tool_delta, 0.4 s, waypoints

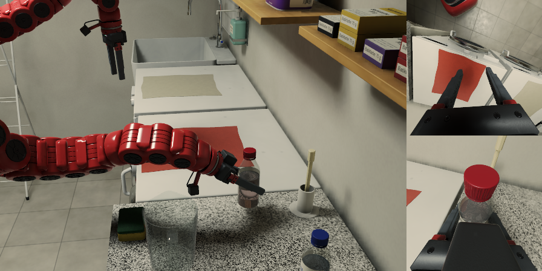R 133 606 905, 77 59 25, 32 -1 -95, 55. L -281 433 1296, 4 100 1, -54 1 84, 56. Camera 688, 0 46 89, 100 0 0

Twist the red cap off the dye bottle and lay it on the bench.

R513409446521506479490 L498474486499489596491
